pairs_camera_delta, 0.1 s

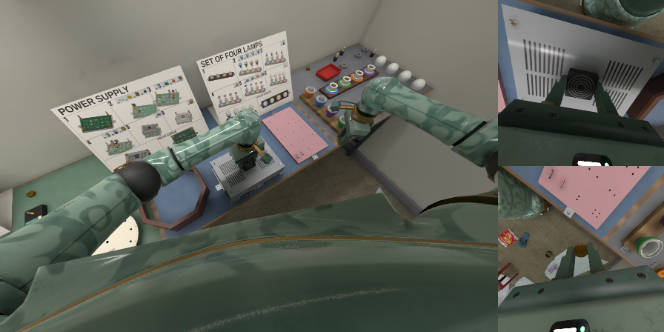R 354 -103 634, 0 45 89, 14 -88 45, 24. L -7 -14 633, 0 46 89, -85 47 -24, 50. Base. Camera 629, 0 -45 -89

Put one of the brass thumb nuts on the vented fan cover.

R: position x=+0 y=+0 z=+0 rotation rx=+0.1 ry=+0.0 rz=+0.0 grip=-11 | L: position x=+0 y=+1 z=+1 grip=+15 | base forward=+0 left=+0 turn_left=+0.0
